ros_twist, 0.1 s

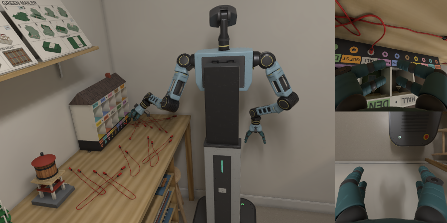R 264 -199 727, 0 0 -100, 0 100 0, 112, tips 19 -66 131, 19 66 131, -19 66 131, -19 -66 131. L 126 691 927, -28 70 -66, -93 -37 0, 17, tips 19 17 109, 19 -17 109, -19 -17 109, -19 17 109. Base. Camera -1554 -120 1681, 89 27 -36, 26 -96 -8

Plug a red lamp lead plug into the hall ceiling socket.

right_twist: {linear: {x: 0.000, y: 0.000, z: 0.000}, angular: {x: 0.00, y: 0.00, z: 0.00}}
right_gripper: {position: 0.112}
right_thumb: {thumb_x: 0.000, thumb_y: 0.000, thumb_z: 0.000}
right_index: {index_x: 0.000, index_y: 0.000, index_z: 0.000}
right_middle: {middle_x: 0.000, middle_y: 0.000, middle_z: 0.000}
right_ring: {ring_x: 0.000, ring_y: 0.000, ring_z: 0.000}
left_twist: {linear: {x: -0.096, y: -0.020, z: 0.021}, angular: {x: 0.01, y: 0.02, z: 0.66}}
left_gripper: {position: 0.018}
left_thumb: {thumb_x: 0.000, thumb_y: 0.000, thumb_z: 0.000}
left_index: {index_x: 0.000, index_y: 0.000, index_z: 0.000}
left_middle: {middle_x: 0.000, middle_y: 0.000, middle_z: 0.000}
left_ring: {ring_x: 0.000, ring_y: 0.000, ring_z: 0.000}
cmd_vel: {linear: {x: 0.000, y: 0.000}, angular: {z: 0.00}}
